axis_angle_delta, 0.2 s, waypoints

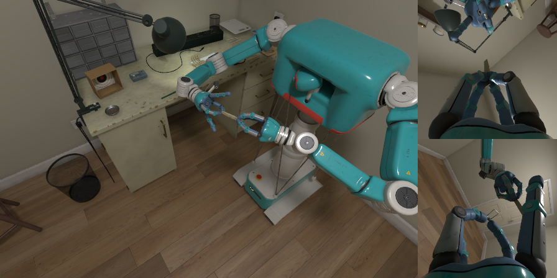R 486 -111 945, -18 98 -6, 91 19 38, 5, tips 0 -10 112, 85 0 117, 0 9 111, -81 0 120. L 496 5 1013, 51 -85 7, 8 -3 -100, 4, tips 0 8 122, 5 0 122, 0 -9 123, -5 0 123. Camera 881 372 1540, -37 -52 -77, -82 57 1

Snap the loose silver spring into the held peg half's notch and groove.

right position: 3.3 1.7 3.4; rotation: -0.06 1.00 -0.06 11.2; gripper: 0.0; thumb: 0.0 0.6 -0.4; index: 0.0 0.0 0.0; middle: 0.0 -0.8 -0.5; ring: -0.4 0.0 -0.3
left position: 0.0 0.0 0.0; gripper: 0.0; thumb: 0.1 -2.6 -2.1; index: -2.9 0.3 -2.5; middle: 0.2 3.5 -3.1; ring: 3.2 0.3 -2.9
